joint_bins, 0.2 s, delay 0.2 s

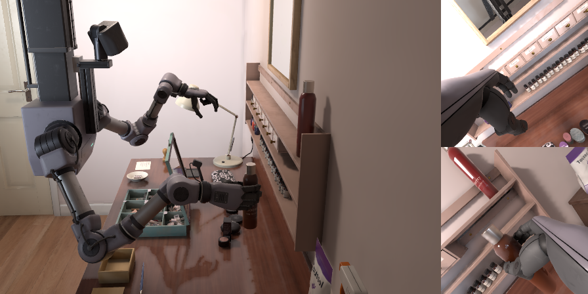R joints 22 28 112 28 -49 89, 650 -343 339, 69 70 -18, 71 -71 0, 39, tips 15 20 124, 23 74 125, 5 75 125, -13 74 122, -33 69 109. L joints 34 47 129 43 -89 25, 539 381 392, 42 -2 -91, -91 6 -42, 60, tips 15 -9 124, 24 -84 125, 5 -84 125, -11 -40 66, -27 -38 59. Torso joints 458. Base. Camera 498 -1562 882, 5 95 -32, 100 -5 0

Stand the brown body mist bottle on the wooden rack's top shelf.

155 106 125 94 101 128 64 128 128 128 128 128 128 128 128 128 128 128 128 128 128 128 128 128 128 128 128 128 159 128 128 128 128 128 128 128 128 128 128 128 128 128 128 128 128 128 128 128
